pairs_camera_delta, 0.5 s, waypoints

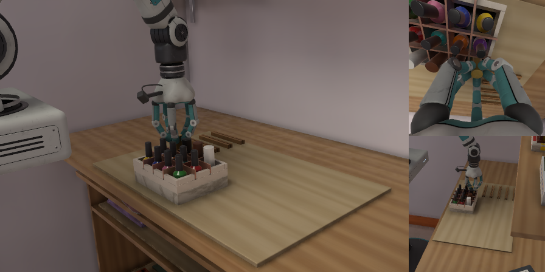R -68 0 1034, 5 95 30, 9 -30 95, 21, tips 0 -17 146, 17 -6 146, 12 15 146, -12 16 146, -18 -5 147. Base. Camera 1270, -5 -95 -30

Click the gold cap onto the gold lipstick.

position x=+0 y=-1 z=-1 grip=+6 thumb thumb_x=+0 thumb_y=-4 thumb_z=+0 index index_x=+3 index_y=-1 index_z=+0 middle middle_x=+2 middle_y=+2 middle_z=+0 ring ring_x=-2 ring_y=+3 ring_z=+0 little little_x=-3 little_y=-1 little_z=+0 | base forward=+0 left=+0 turn_left=+0.0
